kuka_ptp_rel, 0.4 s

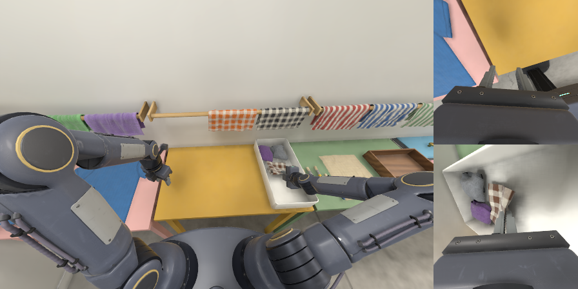R joints 68 47 30 115 -7 -18 35, 461 -415 57, 67 1 -74, -74 0 -67, 3. L joints -31 23 -36 121 -10 40 -20, 374 223 197, 0 0 -100, -42 -91 0, 45. Torso joints 592. Base. Head -3 49. Camera 50 -5 803, 66 -3 -75, -5 -100 0

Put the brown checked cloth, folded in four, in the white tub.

R: PTP_REL {A1 2.58, A2 2.96, A3 0.17, A4 0.46, A5 -2.73, A6 -2.01, A7 -0.84}
R: GRIP(4.6)
